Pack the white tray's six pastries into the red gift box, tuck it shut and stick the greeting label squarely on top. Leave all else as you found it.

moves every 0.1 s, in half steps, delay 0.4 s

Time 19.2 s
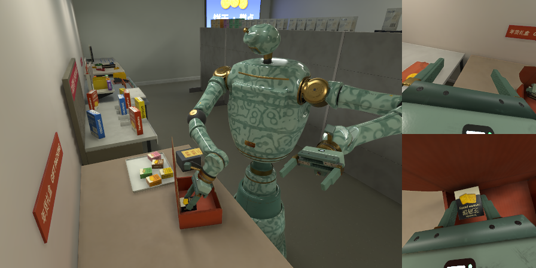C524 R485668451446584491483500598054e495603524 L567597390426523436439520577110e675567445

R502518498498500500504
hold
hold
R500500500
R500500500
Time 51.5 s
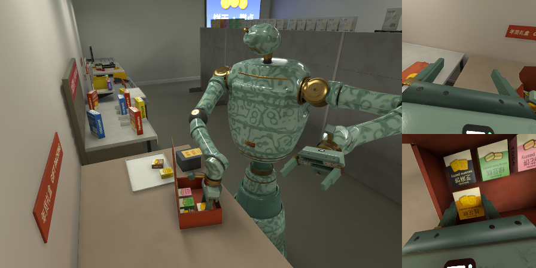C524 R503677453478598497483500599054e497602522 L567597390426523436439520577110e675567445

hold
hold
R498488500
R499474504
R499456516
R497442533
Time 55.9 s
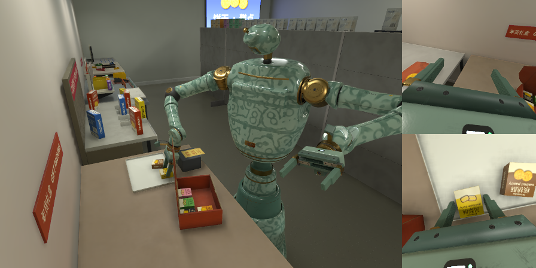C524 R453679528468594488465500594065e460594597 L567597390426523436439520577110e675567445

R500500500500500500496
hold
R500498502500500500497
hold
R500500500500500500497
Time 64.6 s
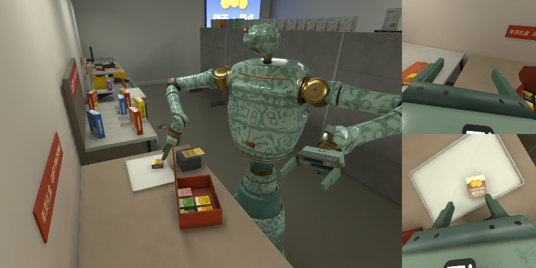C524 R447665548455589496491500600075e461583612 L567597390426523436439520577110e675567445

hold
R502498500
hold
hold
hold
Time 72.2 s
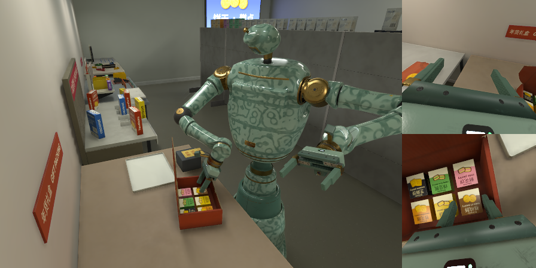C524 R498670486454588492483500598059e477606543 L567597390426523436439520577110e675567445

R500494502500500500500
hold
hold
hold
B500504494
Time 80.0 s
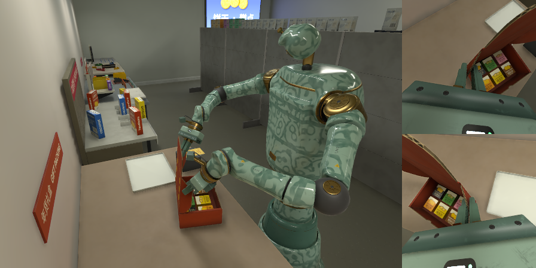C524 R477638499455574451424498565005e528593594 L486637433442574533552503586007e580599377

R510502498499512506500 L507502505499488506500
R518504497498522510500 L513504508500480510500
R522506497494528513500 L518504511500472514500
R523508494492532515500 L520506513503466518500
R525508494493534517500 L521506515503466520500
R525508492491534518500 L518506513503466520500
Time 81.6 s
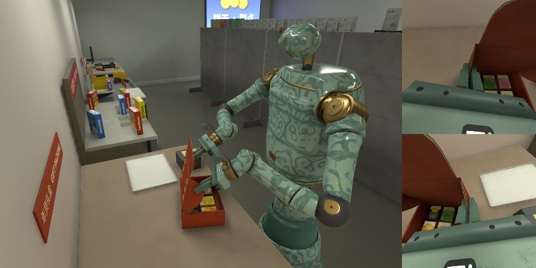C524 R487641497420554474466495594005e536615583 L495640438416554499502505600005e590619386

R510506496495514507500 L507506507503486508500
R515508494490524512500 L512510510506476513500
R519512491486530514500 L514512514509470519500
R519512491484532517500 L514510512511468520500
R519514493485528521500 L516514512510472523500
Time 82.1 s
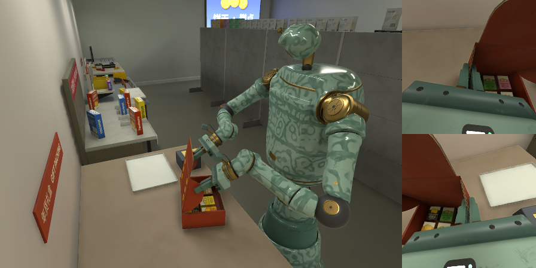C524 R487642497419553475468495594005e536616582 L495641438415553498501505600005e590620387

R521518495484522525497 L520520511506478527497
R526524498487514530500 L524526508501486532500
R527530502491504534500 L525528506498496537500
R525534504495496535500 L525532504494502537500
R523538504497492535500 L523534503489506536500
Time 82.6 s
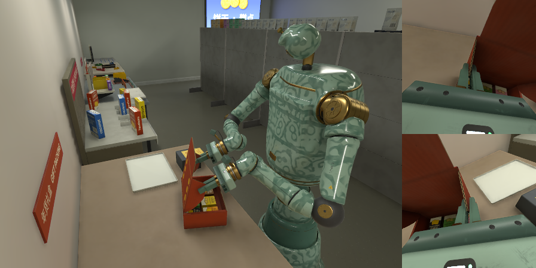C524 R491645496409540491491503600005e544627572 L498643441410540481477496597005e595631399

R519540505499492533506 L518534501487508532500
R517540505501490530500 L514534502485508531506
R513534504502490526500 L510528500485506523500
R510526502503492518500 L508518501488504516500
R506514501501494508500 L502508502493502507506
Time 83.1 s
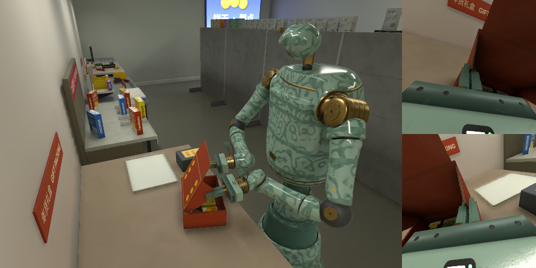C524 R497651496401508493493507600003e551632571 L504651442403509476475491597002e605635402

R504508499 L500504502
Re492496501
hold
hold
R502506498499498496500 L498502500497500496500
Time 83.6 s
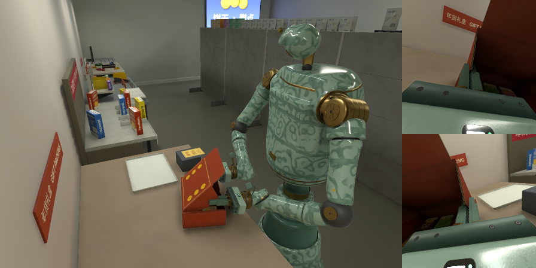C524 R499658497402487488487502599003e553634569 L507657442402488482482496598003e606636403

R504512499499498492500 L500506500499500494500
R504518499498498490500 L500512502498500490500
R506520499500498488500 L502514502498500488500
R506518499500498488500 L500514502500500488506
R504514499498496490500 L500510500
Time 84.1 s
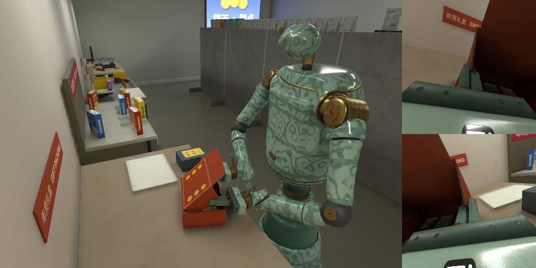C524 R500658497402488488487502599003e553634569 L507658442402488482482497598003e606636403

R504510499 L498506500499500494500
hold
hold
L498498500498498498500
hold
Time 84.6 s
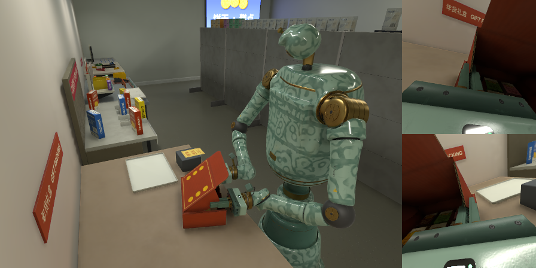C524 R500661497401495488488503599004e553634570 L508661442402495482483497598004e607636402

hold
hold
R500500500500500500500
hold
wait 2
R500500500500500500500
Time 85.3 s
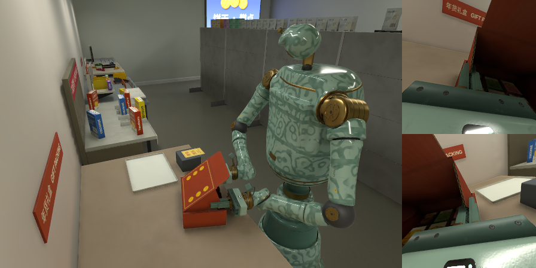C524 R500662498401495488488503599003e554634570 L508661442402496482482497598003e607636402

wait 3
R500500500498498500511 L496498499498498500490
hold
hold
R500498500500500500500
R504498499
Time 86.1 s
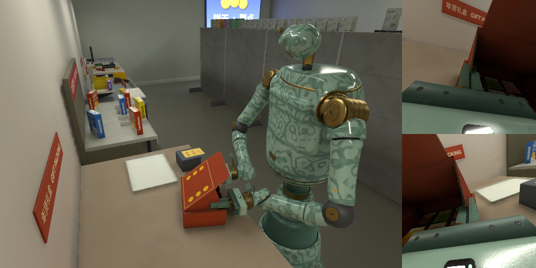C524 R500662498401495489489502599003e554635569 L508661442402496482483497598003e607636402

R516502499497496496500
R535504503
R558504507
R571500513495500497500
R551494526482504489500 L502500500500500500500
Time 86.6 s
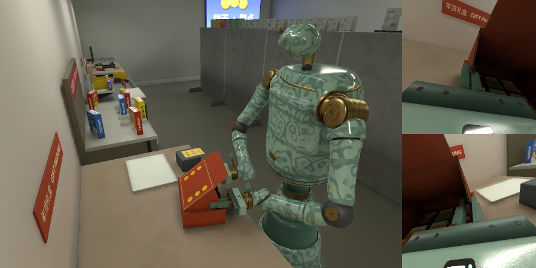C524 R500662498401495489489502599014e554635569 L508661442402496482482498598002e607636402

R519486542468508479500
R489474546459512472500
R476462542453514469500e501486544
R471450535450516465500e496484539
R472442529450514465500
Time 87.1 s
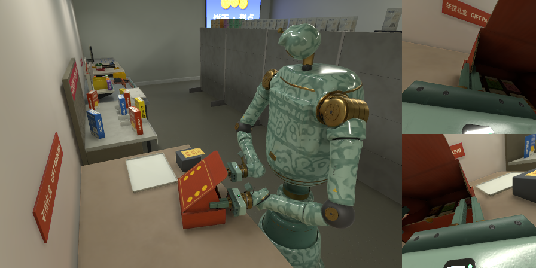C524 R513662501401500488488509599014e561637575 L508661442402496482482498598002e607636402

R475436522450514465500
R478430518450514467504
R481426507450516465500
R487424492450514467514
R499420466455512471500e504530420
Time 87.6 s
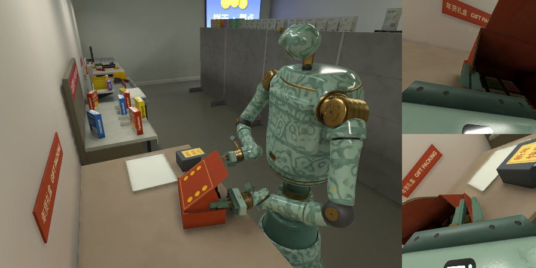C524 R508651511403526494508549587014e562634586 L508661442402496482482498598002e607636402

R509420440459512474513e505536376
R517434416464510475500e512532344 L500500500
R521450400466510475506e521516337
R519472390464510475500e523502351
R514486395466510477500e517490386
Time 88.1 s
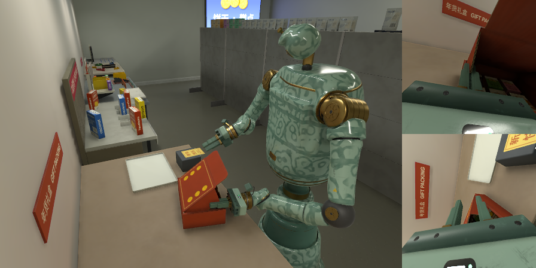C524 R504632510414550488536575555032e564637580 L508661442402496482482498598002e607636402

R508496434478506487500e496490448
Re476490500
R503502483493500495504e475492508
R506504446482504487500e489488471
R509504418473508482500e498486450
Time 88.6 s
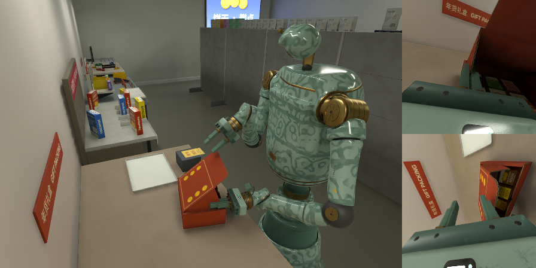C524 R508622485426563478558577526051e568640542 L508661442402496482482498598002e607636402

R509504430477506483500e492486463
R506502461486502490500e486490486
R502500486493500497500e488496500
Re494498503
hold
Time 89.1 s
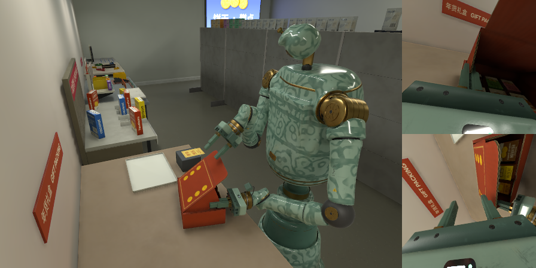C524 R510622473431566471566574512055e565637536 L508661442402496482482498598002e607636402

hold
hold
R505506505500496500500
R509516509500492500500
R516528512499490504500
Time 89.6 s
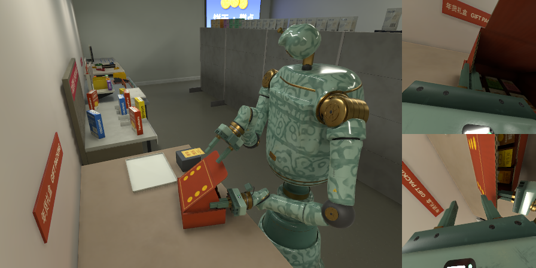C524 R510622467433567468569572507055e563636534 L508661442402496482482498598002e607636402

R522536513498490510500
R524544510498494512500
R519548507498498512503
R507554503499500508503
R496556501501500504500
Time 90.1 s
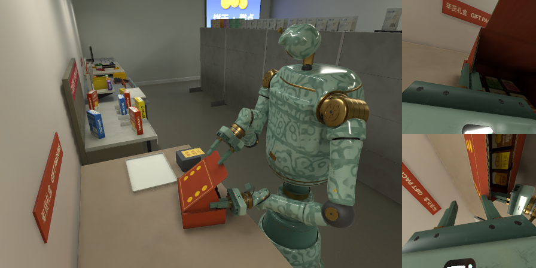C524 R513626469434565464567574510054e563637539 L508661442402496482482498598002e607636402

R490546500502500502500
R492532499
R498512500
R504496501
R509480503e500500490
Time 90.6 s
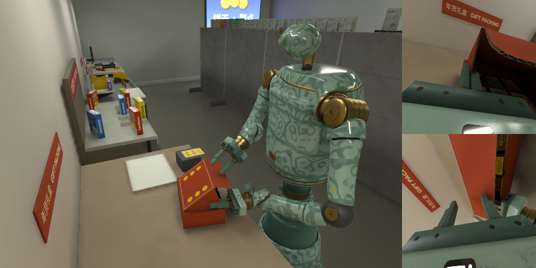C524 R515638470429559461561579509055e562640553 L508661442402496482482498598002e607636402

R510470502e502500486
R509472503
R504480501
hold
R500496500
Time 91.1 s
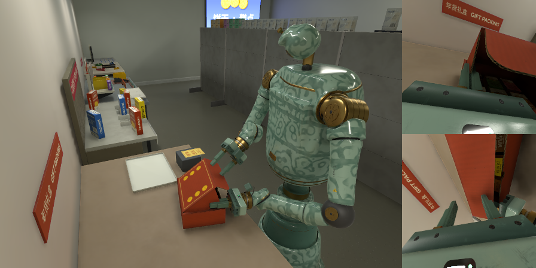C524 R516638470429559462560579510056e562639554 L508661442402497482482498598002e607636402

hold
hold
L500498500500500502512
hold
hold
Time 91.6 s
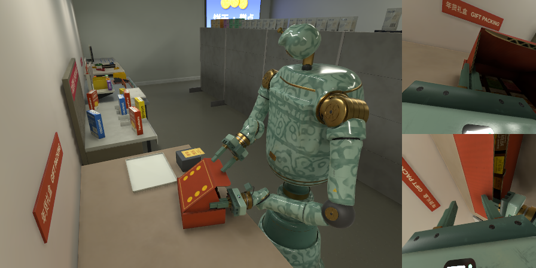C524 R516634470429559462561579510057e562639552 L508661442402497482482498598002e607636402

hold
L509500503
L521500505
L541500506
L566500508
L571496491501502494500
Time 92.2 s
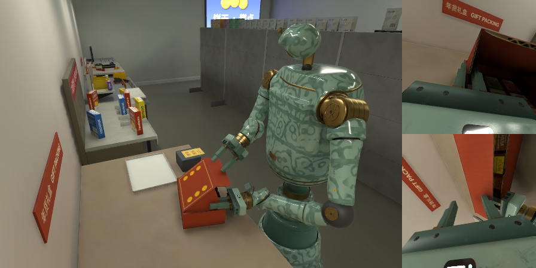C524 R516634470429559462561579510057e562639552 L507661442402496482482498598014e606636402

L556484457504504487500
L529474427509506478500
L504466412512508472500
L475464421514512461495e487406403
L443464444517514453500e455408418
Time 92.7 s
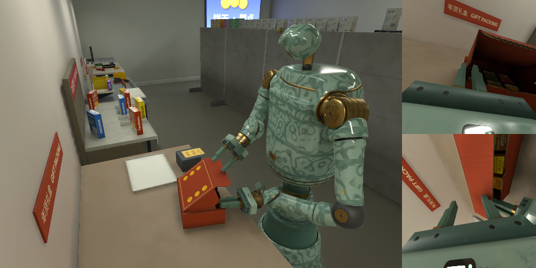C524 R516634470429559462561579510056e562639552 L520661443402498483483498598014e615635399

L423466472520516448500
L414470491520516446500
L412478510520516446492
L412492530520516448500
L413506550521516450500
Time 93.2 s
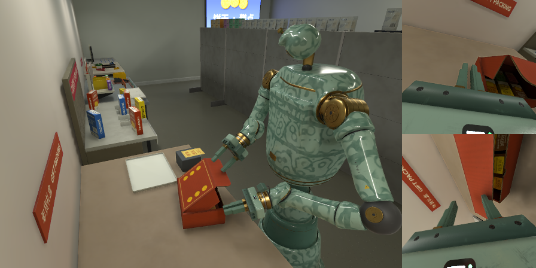C524 R516634470429559462560579510057e562640552 L518653424405529493490491599008e616615376

L419518567517514455500
L425526579516514459500
L430532584514512461500
L432534584514512461500
L438540585514512463500
